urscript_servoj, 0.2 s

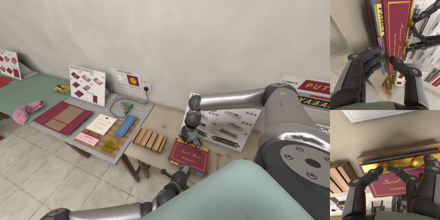R joints 73 65 -98 117 -72 -18 -76, 394 -322 85, 1 0 -100, -80 -59 0, 9, tips 0 -13 142, 23 89 139, 0 14 144, -23 91 139. L joints 34 12 -112 108 28 -48 -147, 258 -231 67, 37 -72 -58, 26 -52 81, 16, tips 0 18 144, 23 -16 147, 0 -16 147, -23 -16 146. Torso joints 828. Base. Head -26 46. Camera 125 -37 755, 62 -30 -72, -44 -90 0
servoj([1.2674, 1.1339, -1.7111, 2.0502, -1.2529, -0.3102, -1.3304]) # right
rq_move(237) # right
set_thumb([0.000, -0.013, 0.142]) # right
set_index([0.023, 0.089, 0.139]) # right
set_middle([0.000, 0.014, 0.144]) # right
set_ring([-0.023, 0.091, 0.139]) # right
servoj([0.5969, 0.2044, -1.9629, 1.8826, 0.4801, -0.8439, -2.5646]) # left
rq_move(222) # left
set_thumb([0.000, 0.018, 0.144]) # left
set_index([0.023, -0.016, 0.147]) # left
set_middle([0.000, -0.016, 0.147]) # left
set_ring([-0.023, -0.016, 0.146]) # left
set_torso([0.828])
set_base([0.000, 0.000, 0.0000])
set_head([-0.4533, 0.8069])

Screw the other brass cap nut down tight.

servoj([1.2319, 1.1246, -1.6728, 2.0368, -1.2669, -0.3161, -0.8787]) # right
rq_move(255) # right
set_thumb([0.000, -0.009, 0.141]) # right
set_index([0.023, 0.082, 0.143]) # right
set_middle([0.000, 0.002, 0.140]) # right
set_ring([-0.023, 0.089, 0.140]) # right
servoj([0.5991, 0.2040, -1.9593, 1.8802, 0.4724, -0.8398, -2.5611]) # left
set_thumb([0.000, 0.019, 0.144]) # left
set_index([0.023, -0.010, 0.146]) # left
set_middle([0.000, -0.017, 0.146]) # left
set_base([0.000, 0.000, 0.0003])
set_head([-0.4516, 0.8077])
